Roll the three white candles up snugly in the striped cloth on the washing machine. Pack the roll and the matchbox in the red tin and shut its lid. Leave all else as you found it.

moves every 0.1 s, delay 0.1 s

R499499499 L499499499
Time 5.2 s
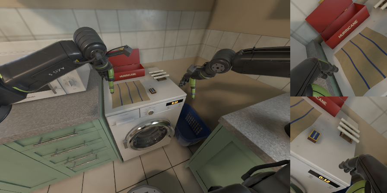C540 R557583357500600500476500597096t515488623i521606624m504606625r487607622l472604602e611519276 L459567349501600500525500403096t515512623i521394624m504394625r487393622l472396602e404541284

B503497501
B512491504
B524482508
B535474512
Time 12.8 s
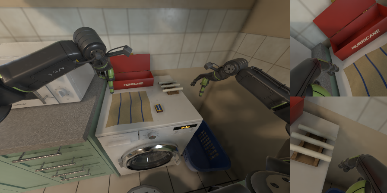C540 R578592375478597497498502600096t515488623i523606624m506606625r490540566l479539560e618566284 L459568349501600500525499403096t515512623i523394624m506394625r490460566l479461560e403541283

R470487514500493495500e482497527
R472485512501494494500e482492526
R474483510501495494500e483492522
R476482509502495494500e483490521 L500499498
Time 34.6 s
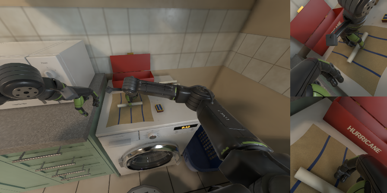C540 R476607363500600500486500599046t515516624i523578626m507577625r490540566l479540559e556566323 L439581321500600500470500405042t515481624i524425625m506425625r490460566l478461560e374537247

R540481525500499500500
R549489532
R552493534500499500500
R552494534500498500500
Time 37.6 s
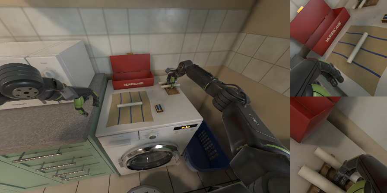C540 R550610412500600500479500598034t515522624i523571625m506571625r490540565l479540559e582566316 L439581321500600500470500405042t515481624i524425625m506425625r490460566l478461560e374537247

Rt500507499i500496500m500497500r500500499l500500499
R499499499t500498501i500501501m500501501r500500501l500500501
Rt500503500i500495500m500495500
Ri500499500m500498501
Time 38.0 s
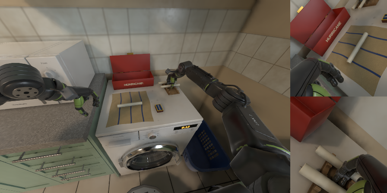C540 R550611412500600500479500598029t515525624i523569626m506570625r490540566l479539559e582567316 L439581321500600500470500405042t515481624i524425625m506425625r490460566l478461560e374537247

Rt500506499i500496499m500497499r500500499l500500499
Rt500503500i500495500m500496500r499500500l501500500
Rt500503500m500495500r499500500
Ri500496500r500500501l500500501
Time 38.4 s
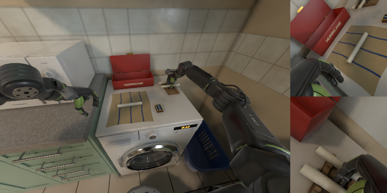C540 R550611412500600500479500598019t515530624i523563626m506564625r490540566l479539559e582567316 L439581321500600500470500405042t515481624i524425625m506425625r490460566l478461560e374537247

Rt500503500i500496500m500495500
Ri500497499m500498499
Rt501509497i499495498m500496498r500500497l501500498
Rt501516495i499493497m499494497
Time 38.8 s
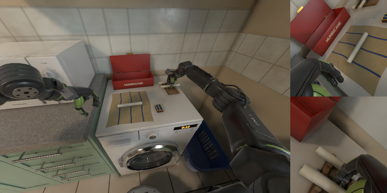C540 R550610412500600500479500598016t515530624i524561625m507561625r490540566l479539559e582567316 L439581321500600500470500405042t515481624i524425625m506425625r490460566l478461560e374537247

Rt501516495r500500497l501500497
Rt501515495i499492498m499493497r500500497l501500497
Rr500500497
Rr500500497l500500498
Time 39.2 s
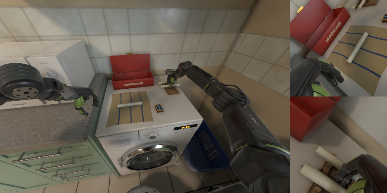C540 R550611412500600500479500598014t515532623i524561625m506561625r490540562l479539556e582567316 L439581321500600500470500405042t515481624i524425625m506425625r490460566l478461560e374537247

Rr500500497l500500498
R500495499
R499480498r500501497l500501498
R495465495
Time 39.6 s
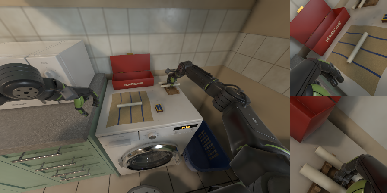C540 R550607412500600500479500598014t515532623i524561625m506561625r490540559l479540553e582565316 L439581321500600500470500405042t515481624i524425625m506425625r490460566l478461560e374537247

R483465485503500500500
R469475474507501501500r500501499l500501499
R460488466509501501500
R456497462509501501500e515502492
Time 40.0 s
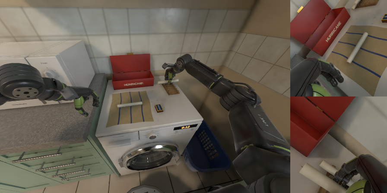C540 R538597403499600509480491598014t515532623i524561625m506561625r490541557l478541552e589564313 L439581321500600500470500405042t515481624i524425625m506425625r490460566l478461560e374537247

R454501461509501502500r499501499l500501499e507504496
R453501461509502502500e500508499
R452501461509502502500e493509503
R452502461508501502500e485510507
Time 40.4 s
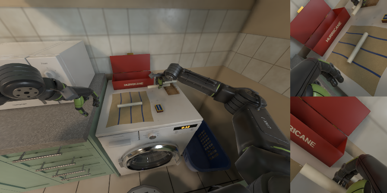C540 R518598387497597523483476596014t515532623i524561625m506561625r490542556l478542551e590567312 L439581321500600500470500405042t515481624i524425625m506425625r490460566l478461560e374537248

R453501461509501502500e480509509
R453501461509501501500e474509511
R454502461509501501500e468510512
R453501462509502502500e463512512
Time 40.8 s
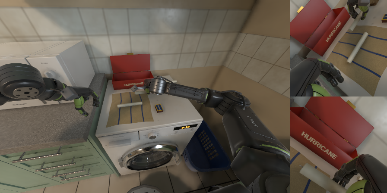C540 R497599371495593537485463592014t515532623i524561625m506561625r490542556l478542551e580571317 L439581321500600500470500405042t515481624i524425625m506425625r490460566l478461560e374537248

R453502462509502502500e457513511
R456505464509501501500e454512509
R465515472507501501500e461515504
R477524483504501501500e474517500
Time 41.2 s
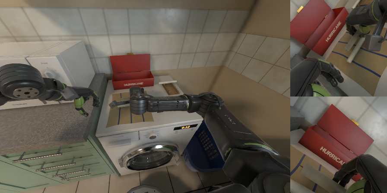C540 R479602357494587548488451586014t515532623i524561625m506561625r490542556l478542551e562577321 L439581321500600500470500405042t515481624i524425625m506425625r490460566l478461560e375537248

R489527494
R498526500
R501515501
hold
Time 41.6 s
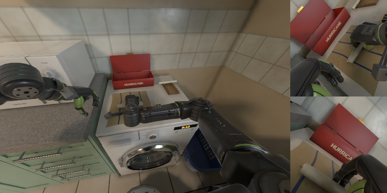C540 R476612356493587550488450586014t515532623i524561625m506561625r490542556l478542551e559582319 L439581321500600500470500405042t515481624i524425625m506425625r490460566l478461560e374537248

hold
hold
R501498500t501513496r500501500
R501497501t501505499i500499499m500500499r500500502l500499501
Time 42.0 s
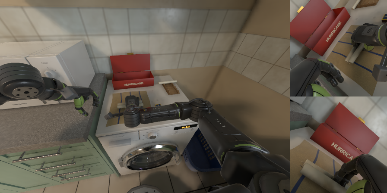C540 R476612356493587549488450586013t515533623i524561625m506561625r490542556l478542551e559582320 L439581321500600500470500405042t515481624i524425625m506425625r490460566l478461560e374537248

R501495501501500500500t500492500i500510500m501510500r500499503l501498505
R501495500t500485501i501516500m501515501r500499506
R500495500t500483501i500515500m500515501r500499505
R501493501t500490501i500508500m500508501l500500502
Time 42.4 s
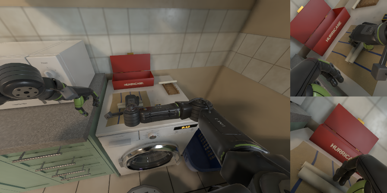C540 R476610356493586550488449585039t515521624i524575625m506575625r490541562l479540556e559582320 L439581321500600500470500405042t515481624i524425625m506425625r490460566l478461560e374537248

R503480502t500493500r500500502l500500502
R508466506t500497500r500500502e506481504
R520469518498499500500t500499500r500500502l500500502e521479502
R533481531495499499500t500501500r500500502e535483498
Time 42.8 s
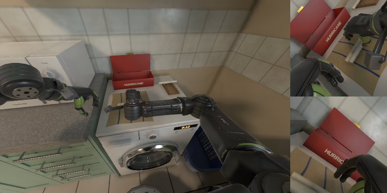C540 R480600360493587549488450586048t515515624i524578625m506578626r490541564l478540558e563576321 L439581321500600500470500405042t515481624i524425625m506425625r490460566l478461560e375537248

R542491539494499499500e541487494
R544494541495499500500r500499501l501499501e540490491
R544496541495498500500e535491490
R543496541495498499500e530491490
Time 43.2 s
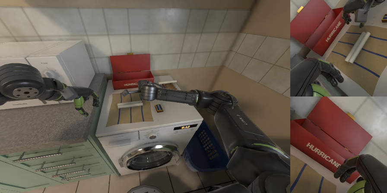C540 R497598378494591541485458590047t515516624i524578625m506578626r490540566l479539559e579570317 L439581321500600500470500405042t515481624i524425625m506425625r490460566l478461560e374537247

R543496540495499499500e524491491
R543495540495499500500e518490493
R543496541495499500500
R543496541496499499500
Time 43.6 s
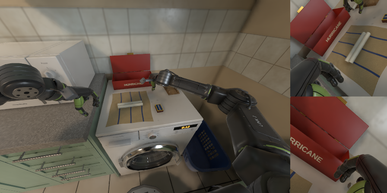C540 R516596396494594533483466593047t515516624i524578625m506578626r490540566l479539560e588566314 L439581321500600500470500405042t515481624i524425625m506425625r490460566l478461560e374537247

R542497540496499499500
R542497540495499500500
R541497540495499500500
R539499538496499499500
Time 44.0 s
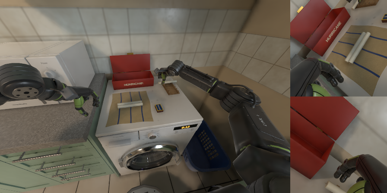C540 R535596413495596526482474595047t515516624i524578625m506578626r490540566l479539560e586564315 L439581321500600500470500405042t515481624i524425625m506425625r490460566l478461560e374537247

R535504534496499499500
R529507529497499499500
R517506517498499499500
hold
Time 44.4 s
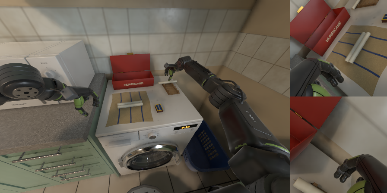C540 R548598425496598521480479596047t515516624i524578625m506578626r490540566l479539560e576563319 L439581321500600500470500405042t515481624i524425625m506425625r490460566l478461560e374537247

hold
R500499498
hold
R499501499t500505500i500495500m500494499
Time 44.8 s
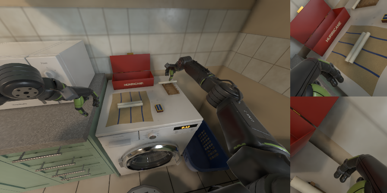C540 R548598426496598521480479596047t515516624i524578625m506578626r490540566l479539560e575563319 L439581321500600500470500405042t515481624i524425625m506425625r490460566l478461560e374537247

R499512499
R500525499t500505500i500495500m500495500
R501528499500499501500t500501500i500499500m500499500
R501524499t500507499i499497499m500497499r500500499l500500499e497509500
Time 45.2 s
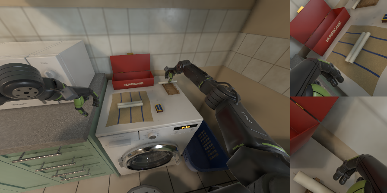C540 R548607426495598520479479596036t515521624i524572625m506572625r490540566l479539560e575567319 L439581321500600500470500405042t515481624i524425625m506425625r490460566l478461560e374537247

R500514499500500500500t500501500i500499500m500499500r500501500l501500500
Rt500506499i500496500m500496499r500501499l500500499
R500500498t500498501i500501501m500501501r500500501l500500501
Rt500497501
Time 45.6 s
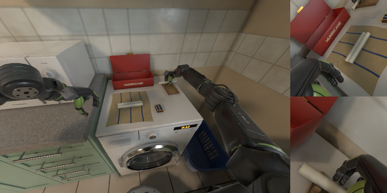C540 R548610426495598520479479596030t515525624i524570625m506570625r490540566l479539559e574568319 L439581321500600500470500405042t515481624i524425625m506425625r490460566l478461560e374537247

Rt500501501i500496500m500497501
Rt500502500i500495500m500496500
Rt500506499i500496499m500496499r500500499l500500499
Rt501513497i499494499m500494498r500500497l501500497
Rt501517495i499492498m500492497
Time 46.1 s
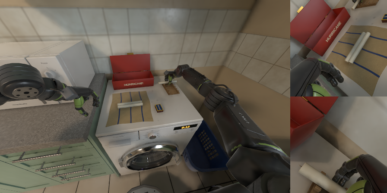C540 R548611426495598520479479596022t515529624i523566625m506566625r490540566l479539559e574568319 L439581321500600500470500405042t515481624i524425625m506425625r490460566l478461560e374537247

Rt501513496r500500497l501501497
Rt501511497i500494498m499494498r500500497l501500497
Ri500494498r500500497
Ri499493498r500500497l500500498
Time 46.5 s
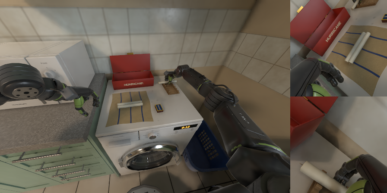C540 R548611426495598520479479596014t516534623i523563625m506563624r490540562l479539555e574568319 L439581321500600500470500405042t515481624i524425625m506425625r490460566l478461560e374537247

Rt501512496r500500497l500500498
Rl500500498
Rr500501498l500501498
hold
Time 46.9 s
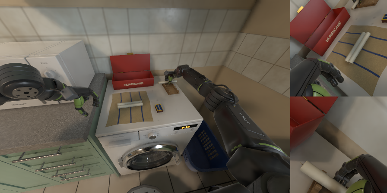C540 R548611426495598520479479596013t516534623i523563624m506563624r490541558l479540552e574568319 L439581321500600500470500405042t515481624i524425625m506425625r490460566l478461560e374537247

hold
Rr500501499l500501499
hold
R500498498
Rr499501499l500501499
hold
R499489498
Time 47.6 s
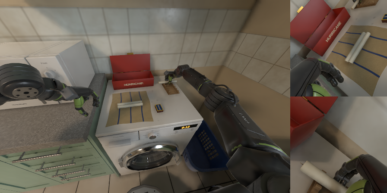C540 R548611426495598520479479596013t516534623i523563624m506563624r490542556l478542551e575568319 L439581321500600500470500405042t515481624i524425625m506425625r490460566l478461560e374537247

R498471497
R492462490501500500500
R481471478503501500500
R473483469504501500500
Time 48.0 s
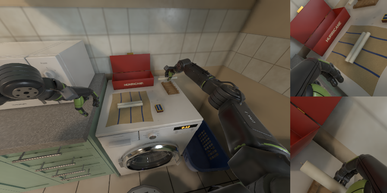C540 R544599421496597522480477595010t516537622i523561624m506562624r490542556l478542551e581564317 L439581321500600500470500405042t515481624i524425625m506425625r490460566l478461560e374537247

R466491462504501501500i500494499m500495499r500501499
R459498456504502501500e518501491
R456501452505502501500t500509497
R455501452505501501500t500510497i499493498m500494498
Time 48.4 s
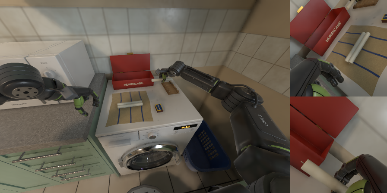C540 R527597404495595530483470594009t516537622i524561625m506561624r490543556l478542550e590564313 L439581321500600500470500405042t515481624i524425625m506425625r490460566l478461560e374536247

R455501452505501501500t500511497
R455502452505502501500
R455502452505502501500
R455501453505501501500e476507510
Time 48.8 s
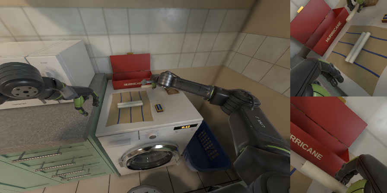C540 R508598384494592538485462591009t515537623i523560625m506561624r490543556l478542550e587569314 L439581321500600500470500405042t515481624i524425625m506425625r490460566l478461560e374536247

R455502453505501500500e470506512
R455502452505502500500e465510512
R455503452505502501500e458511512
R456503454505501501500t501512496i499493498m500494498
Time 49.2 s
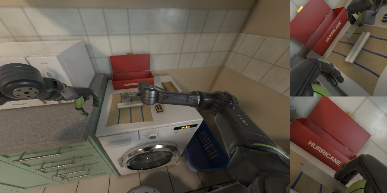C540 R489599364493589546488454588009t515537623i523560625m506561624r490543556l478542550e572573319 L439581321500600500470500405042t515481624i524425625m506425625r490460566l478461560e374537248

R464512462504501500500
R474522474503501500500
R486528487
R495527497e494512497
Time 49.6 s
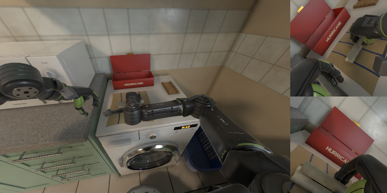C540 R476607353494586550489450586008t515537623i523560625m506560624r490543556l478542550e559580320 L439581321500600500470500405042t515481624i524425625m506425625r490460566l478461560e375537248

R500517501
hold
Rt501504499i499496499m500497499
Rt501502500m500498500
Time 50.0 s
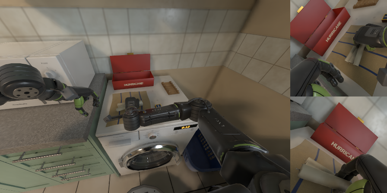C540 R476612353494586550489450586000t515544620i523555623m506555622r490543556l478542550e558582320 L439581321500600500470500405042t515481624i524425625m506425625r490460566l478461560e374537248

Rt501501500m500499500
Rt501500501i500498500
R502500500t500498501i501500500m500501501
R502500501t500497501m500502501r500500501l500500501
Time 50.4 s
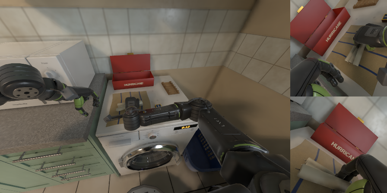C540 R476612353494586550489450586000t515542622i523555624m506554623r490543556l478542550e559582320 L439581321500600500470500405042t515481624i524425625m506425625r490460566l478461560e374537248

Rt500498501i500501500r500500502l501499502
Rt500498501i500502501m500502501r500499503l501499503
Rt500498501r500499503l501499503
Ri501502501r500499503l501499503
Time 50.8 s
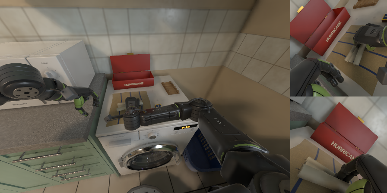C540 R476612353494587550489450586003t515538623i523556624m506557624r490542559l479541553e559582320 L439581321500600500470500405042t515481624i524425625m506425625r490460566l478461560e374537248

Rt500499501m500501501r500499503l500499503
Rr500499503
Rl500499502
Rt500499500r500500502
